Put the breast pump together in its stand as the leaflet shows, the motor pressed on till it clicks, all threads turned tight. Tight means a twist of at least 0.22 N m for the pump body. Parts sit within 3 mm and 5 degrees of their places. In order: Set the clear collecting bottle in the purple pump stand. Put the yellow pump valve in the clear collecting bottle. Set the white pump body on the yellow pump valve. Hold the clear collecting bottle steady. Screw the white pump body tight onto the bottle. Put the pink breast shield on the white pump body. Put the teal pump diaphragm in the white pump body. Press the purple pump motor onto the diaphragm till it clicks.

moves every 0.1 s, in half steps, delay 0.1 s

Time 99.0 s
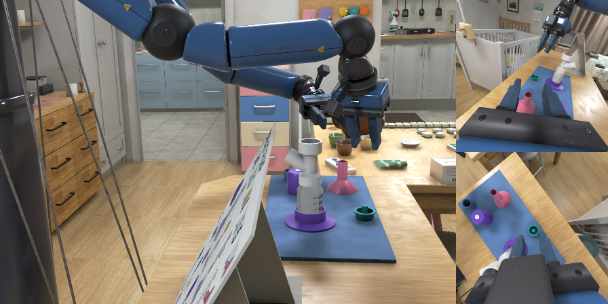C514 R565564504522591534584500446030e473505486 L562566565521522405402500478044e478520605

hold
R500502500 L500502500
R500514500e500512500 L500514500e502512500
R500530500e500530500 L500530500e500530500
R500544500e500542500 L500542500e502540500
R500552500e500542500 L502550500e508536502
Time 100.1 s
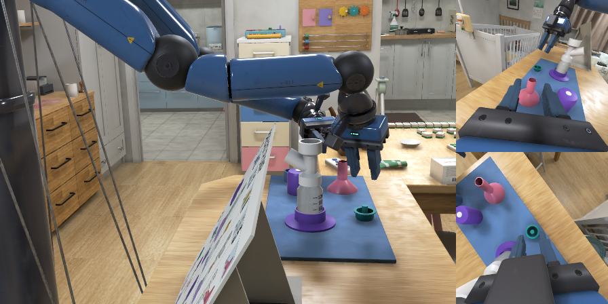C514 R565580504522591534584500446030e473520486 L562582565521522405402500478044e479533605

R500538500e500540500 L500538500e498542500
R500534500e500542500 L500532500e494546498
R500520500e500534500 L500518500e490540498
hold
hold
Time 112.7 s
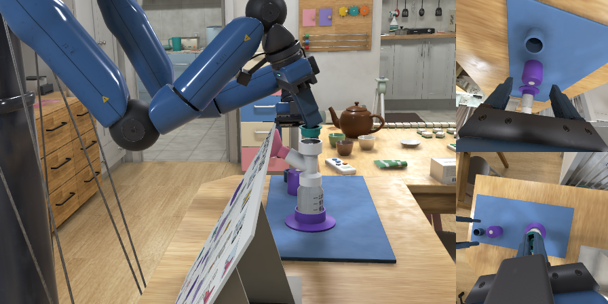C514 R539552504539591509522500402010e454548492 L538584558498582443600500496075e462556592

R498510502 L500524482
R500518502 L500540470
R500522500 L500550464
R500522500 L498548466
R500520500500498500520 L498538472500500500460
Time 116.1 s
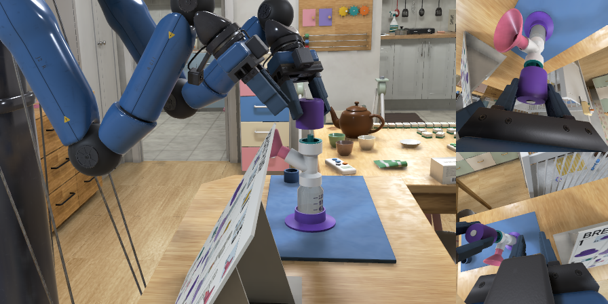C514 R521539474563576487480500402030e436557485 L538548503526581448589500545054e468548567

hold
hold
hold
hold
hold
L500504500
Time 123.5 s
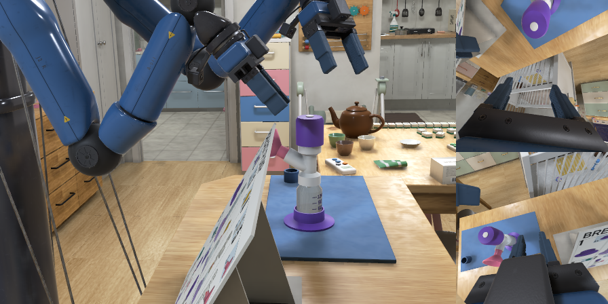C514 R521539474563576487480500402030e436557485 L553526494527582449580511559076e485529556

done
